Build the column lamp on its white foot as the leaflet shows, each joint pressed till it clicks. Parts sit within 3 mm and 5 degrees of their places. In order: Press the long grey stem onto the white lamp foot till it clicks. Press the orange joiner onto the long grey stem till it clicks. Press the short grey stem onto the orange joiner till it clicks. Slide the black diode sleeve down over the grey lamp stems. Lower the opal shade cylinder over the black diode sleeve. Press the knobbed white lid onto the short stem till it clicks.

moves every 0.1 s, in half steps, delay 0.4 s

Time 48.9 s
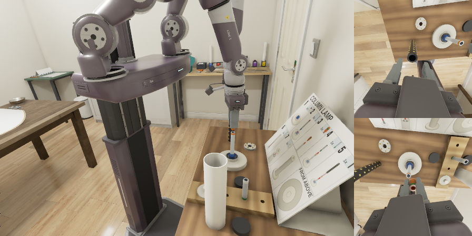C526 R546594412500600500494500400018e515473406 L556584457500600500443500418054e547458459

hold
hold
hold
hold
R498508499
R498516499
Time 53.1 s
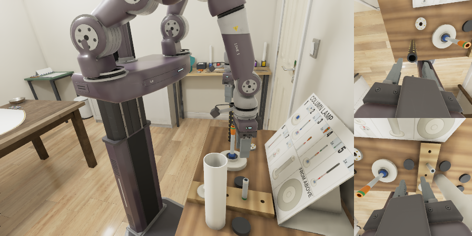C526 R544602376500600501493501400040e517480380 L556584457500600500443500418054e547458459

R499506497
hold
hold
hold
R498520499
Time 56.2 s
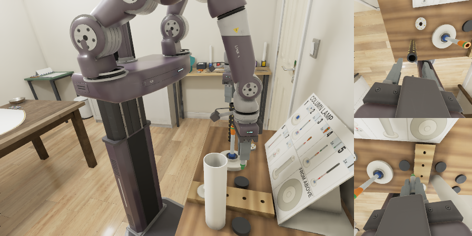C526 R543599378501600499493499400015e516475384 L556584456500600500443500418054e547458459

R505450591
R504458584
R503468571
R500488546
R500508522
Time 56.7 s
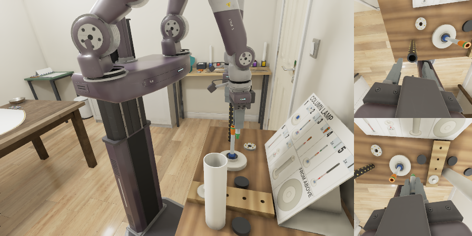C526 R545584401500600499493499400015e511465400 L556584456500600500443500418054e547458459

R499510508
R499504502
hold
hold
hold
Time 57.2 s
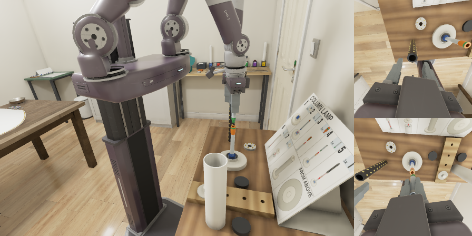C526 R546580414500600499493499400015e510464407 L556584457500600500443500418054e547458458

hold
hold
R494508498
R494516500
R496518500
R497516501
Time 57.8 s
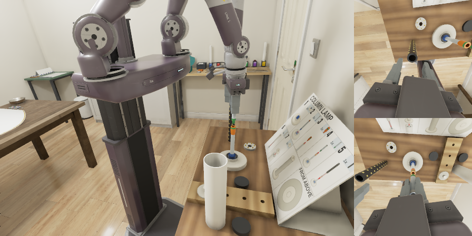C526 R547581414500600500493500400015e510464407 L556584457500600500443500418054e547458459

R498518499
R496520498
R496520498
R496518498
R496520500
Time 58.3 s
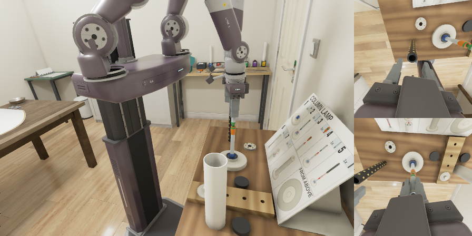C526 R546586414500600500493500400015e512468407 L556584456500600500443500418054e547458459

R496526500
hold
R496526498
hold
hold
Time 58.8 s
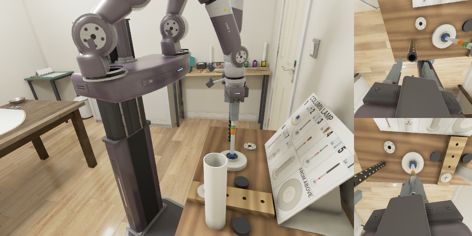C526 R546588414500600499492499400015e513470408 L556584457500600500443500418054e548458458

R496510498
R496500498
R496496498
hold
hold
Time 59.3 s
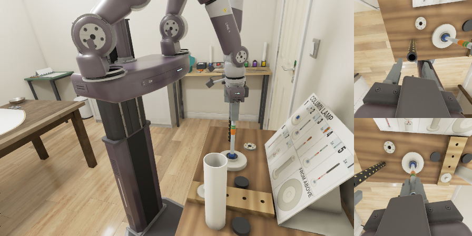C526 R546588414500600499493499400015e513470408 L556584457500600500443500418054e548458459

hold
R496496500500500500525
hold
R498496499
hold
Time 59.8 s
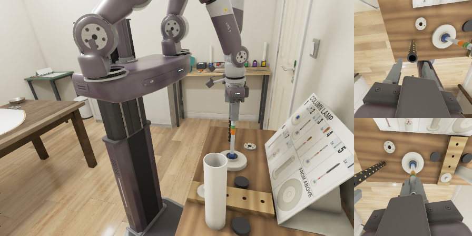C526 R546588414500600500493500400015e513470407 L556584456500600500443500418054e547457459

R498496499 L498502499
R496478498 L506514496
R494458498 L513530495e531530493
R490436487e491476496 L510546498e541544491
R484424472 L503554499e541554491
